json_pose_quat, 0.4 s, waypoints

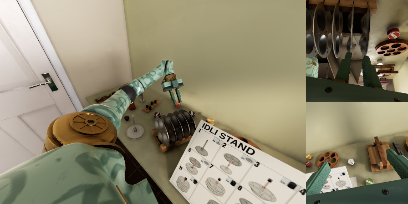R 440 -296 455, 85 18 -50, 22 -98 1, 110. L 507 419 211, -5 -63 -77, 96 -24 13, 22. Base. Head 59 34. Camera 134 75 538, 43 70 -56, 85 -52 0
{"right": {"position": [0.440, -0.296, 0.455], "rotation": [0.052, -0.860, -0.095, -0.498], "gripper": 0.110}, "left": {"position": [0.507, 0.419, 0.211], "rotation": [0.253, 0.754, 0.564, -0.222], "gripper": 0.022}, "base": [0.000, 0.000, 0.000], "head": [1.022, 0.599]}

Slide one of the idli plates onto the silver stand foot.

{"left": {"position": [0.531, 0.400, 0.220], "rotation": [0.261, 0.697, 0.606, -0.279]}, "head": [1.021, 0.598]}
